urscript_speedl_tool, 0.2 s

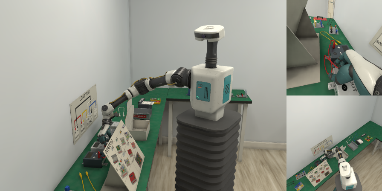R -241 838 1596, 36 88 -30, -61 -2 -79, 9, tips 15 29 124, 15 64 126, 6 43 76, -10 40 68, -21 40 59. Base. Camera 920, 0 30 96, 100 1 0

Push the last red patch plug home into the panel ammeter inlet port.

speedl(in_tool([0.008, 0.005, -0.123, 0.00, 0.00, 0.00]), a=5)
rq_move(228)
set_thumb([0.000, 0.000, 0.000])
set_index([0.000, 0.000, 0.000])
set_middle([0.000, 0.000, 0.000])
set_ring([0.000, 0.000, 0.000])
set_little([0.000, 0.000, 0.000])
set_base([0.000, 0.000, 0.00])
